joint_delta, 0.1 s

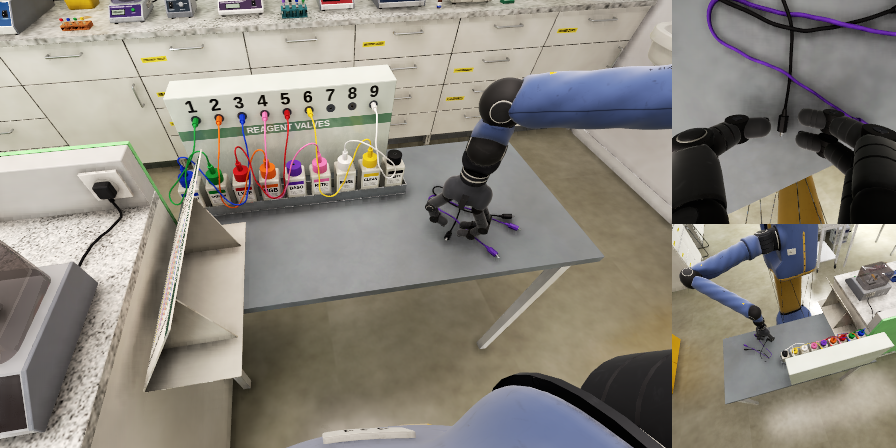R joints 103 69 -121 119 -72 -6 -89, 583 -467 834, 0 0 -100, -68 -73 0, 30, tips 0 -27 158, 15 25 160, -15 25 160. Torso joints 697. Base. Camera 129 -28 1508, 62 -16 -77, -25 -97 0

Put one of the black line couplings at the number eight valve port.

R488496498492509498476499t500500500i500500500m500500500 B500500500
